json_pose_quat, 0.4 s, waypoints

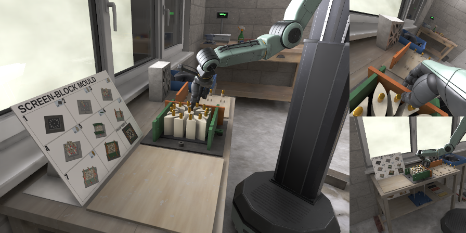R 497 -310 93, 11 -12 -99, -79 -61 -1, 10, tips 20 40 149, 31 70 150, 9 70 150, -14 52 67. Base. Camera 1216 416 466, -59 -71 -40, -77 63 2
{"arm": {"position": [0.497, -0.310, 0.093], "rotation": [0.031, 0.894, -0.440, 0.079], "gripper": 0.010, "thumb": [0.020, 0.040, 0.149], "index": [0.031, 0.070, 0.150], "middle": [0.009, 0.070, 0.150], "ring": [-0.014, 0.052, 0.067]}, "base": [0.000, 0.000, 0.000]}

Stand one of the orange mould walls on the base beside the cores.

{"arm": {"position": [0.496, -0.311, 0.119], "rotation": [0.030, 0.898, -0.432, 0.079], "gripper": 0.017, "thumb": [0.020, 0.036, 0.149], "index": [0.031, 0.073, 0.150], "middle": [0.009, 0.073, 0.149]}}
